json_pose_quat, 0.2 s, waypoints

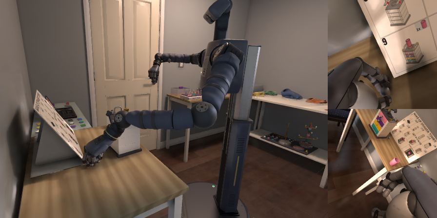R 420 -431 267, 0 1 -100, 34 94 1, 29, tips 15 25 124, 24 69 125, 6 69 125, -10 40 66, -22 40 59. L 630 386 21, 15 -21 -97, -80 -59 0, 12, tips 15 -33 124, 24 -59 126, 6 -60 125, -10 -40 63, -21 -39 57. Base. Camera 353 1054 437, -1 -97 -26, -100 0 3
{"right": {"position": [0.420, -0.431, 0.267], "rotation": [0.000, 0.173, 0.985, 0.003], "gripper": 0.029, "thumb": [0.015, 0.025, 0.124], "index": [0.024, 0.069, 0.125], "middle": [0.006, 0.069, 0.125], "ring": [-0.010, 0.040, 0.066], "little": [-0.022, 0.040, 0.059]}, "left": {"position": [0.630, 0.386, 0.021], "rotation": [0.058, 0.885, -0.447, 0.116], "gripper": 0.012, "thumb": [0.015, -0.033, 0.124], "index": [0.024, -0.059, 0.126], "middle": [0.006, -0.060, 0.125], "ring": [-0.010, -0.040, 0.063], "little": [-0.021, -0.039, 0.057]}, "base": [0.000, 0.000, 0.000]}

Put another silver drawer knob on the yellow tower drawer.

{"right": {"position": [0.420, -0.430, 0.267], "little": [-0.021, 0.040, 0.059]}, "left": {"gripper": 0.000, "thumb": [0.017, -0.049, 0.119], "index": [0.022, -0.049, 0.122], "middle": [0.006, -0.054, 0.122], "ring": [-0.010, -0.040, 0.059], "little": [-0.020, -0.039, 0.054]}}
